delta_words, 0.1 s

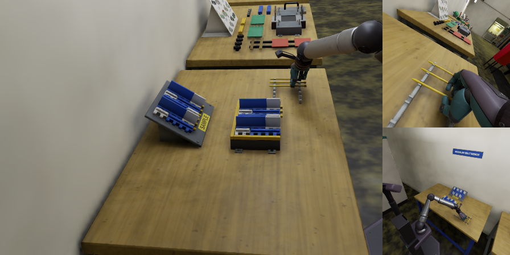R 378 744 1802, -17 98 9, 19 -5 98, 5, tips 18 32 107, 18 62 108, 6 43 74, -10 40 66, -21 39 59. Base. Camera 766, -3 45 89, 100 8 0

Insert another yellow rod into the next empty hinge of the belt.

R down 7 open 1t500500499i500500500m500500500r500500500l500500500
